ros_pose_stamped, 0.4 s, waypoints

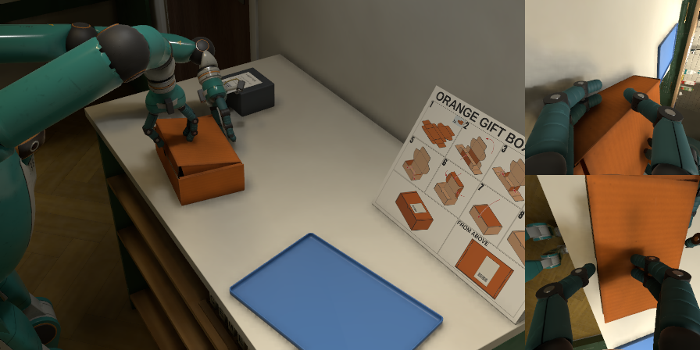R 473 10 111, 10 8 -99, 99 -7 9, 50, tips 0 -33 146, 12 33 146, -12 35 147. L 625 43 56, -2 -76 -65, -14 -64 75, 30, tips 0 25 145, 12 -23 146, -12 -23 147. Base. Camera 130 -1244 947, 33 73 -60, 91 -42 -1
right_pose: {position: {x: 0.4725, y: 0.0095, z: 0.1108}, orientation: {x: 0.727, y: 0.683, z: 0.063, w: 0.005}}
right_gripper: {position: 0.0498}
right_thumb: {thumb_x: 0.0000, thumb_y: -0.0331, thumb_z: 0.1456}
right_index: {index_x: 0.0115, index_y: 0.0330, index_z: 0.1464}
right_middle: {middle_x: -0.0115, middle_y: 0.0347, middle_z: 0.1470}
left_pose: {position: {x: 0.6249, y: 0.0426, z: 0.0559}, orientation: {x: 0.906, y: -0.069, z: 0.023, w: 0.417}}
left_gripper: {position: 0.0304}
left_thumb: {thumb_x: 0.0000, thumb_y: 0.0246, thumb_z: 0.1453}
left_index: {index_x: 0.0115, index_y: -0.0226, index_z: 0.1464}
left_middle: {middle_x: -0.0115, middle_y: -0.0231, middle_z: 0.1465}
base: {forward: 0.0000, left: 0.0000, turn_left: 0.000}

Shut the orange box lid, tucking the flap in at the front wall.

right_pose: {position: {x: 0.4674, y: 0.0106, z: 0.0938}, orientation: {x: 0.729, y: 0.683, z: 0.034, w: -0.030}}
right_gripper: {position: 0.0485}
right_thumb: {thumb_x: 0.0000, thumb_y: -0.0344, thumb_z: 0.1452}
right_index: {index_x: 0.0115, index_y: 0.0322, index_z: 0.1470}
right_middle: {middle_x: -0.0115, middle_y: 0.0298, middle_z: 0.1460}
left_pose: {position: {x: 0.6250, y: 0.0428, z: 0.0562}, orientation: {x: 0.906, y: -0.068, z: 0.024, w: 0.417}}
left_gripper: {position: 0.0309}
left_index: {index_x: 0.0115, index_y: -0.0225, index_z: 0.1463}
left_middle: {middle_x: -0.0115, middle_y: -0.0229, middle_z: 0.1465}
